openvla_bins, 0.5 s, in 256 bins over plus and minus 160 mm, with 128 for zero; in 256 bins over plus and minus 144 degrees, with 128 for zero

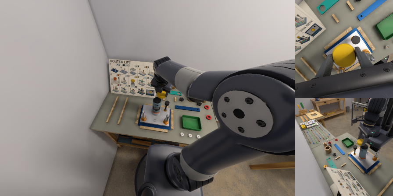R 90 -31 615, 11 46 88, 87 39 -31, 56. Base. Head 9 52. Camera 707, 0 -62 -79

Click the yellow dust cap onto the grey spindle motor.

112 143 127 128 128 128 109 128 128 128 128 128
